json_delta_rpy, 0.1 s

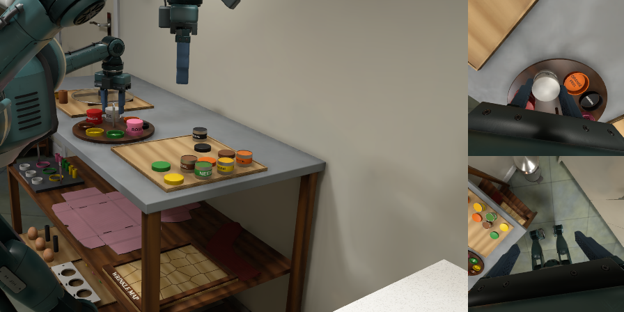R 413 -55 1168, 0 0 -100, 0 -100 0, 110. L 182 707 872, -1 0 -100, 92 -38 -1, 51. Base. Camera 416 -1039 1368, 10 93 -35, 99 -8 6

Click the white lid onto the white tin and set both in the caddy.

{"left": {"position": {"x": -0.1, "y": 0.0, "z": -0.5}, "grip": 0.36}}
